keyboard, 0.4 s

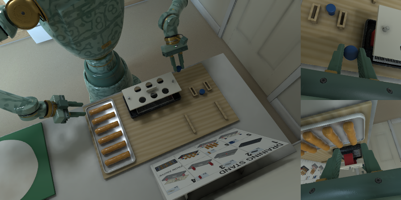R -327 815 364, 66 70 28, -40 0 92, 39. L 113 808 575, 25 77 -59, -92 0 -38, 26. Base. Camera 912, -2 89 45, 100 3 0

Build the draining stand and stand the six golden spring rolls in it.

L> a47 r65 s34 e4 x26
